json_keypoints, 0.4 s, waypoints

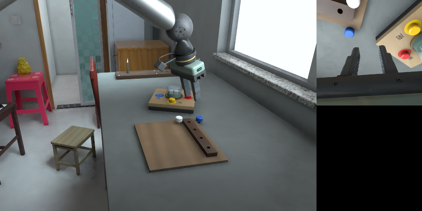R 723 -36 85, 30 1 -95, -3 100 0, 34. Base. Camera 187 -629 383, 52 76 -39, 83 -56 1
{"arm": {"points": [686.3, -37.6, 199.7, 723.5, -63.3, 85.3, 721.7, -9.1, 85.4]}, "base": [0.0, 0.0, 0.000]}

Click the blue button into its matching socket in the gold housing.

{"arm": {"points": [690.9, -73.3, 168.4, 723.9, -104.0, 53.9, 730.0, -50.1, 54.1]}}
